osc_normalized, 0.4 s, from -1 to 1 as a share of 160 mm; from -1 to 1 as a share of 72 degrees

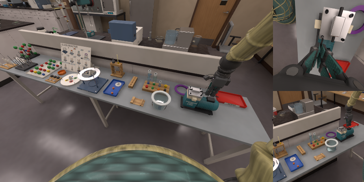R 581 -497 208, -4 -7 -100, 88 -47 0, 4. Base. Head 0 46. Camera 130 -1 695, 70 0 -72, 0 -100 0

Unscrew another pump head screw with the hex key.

[0.188, -0.002, 0.003, -0.001, 0.007, 0.665, 1.00, 0.000, 0.000, 0.000, 0.000, 0.000]
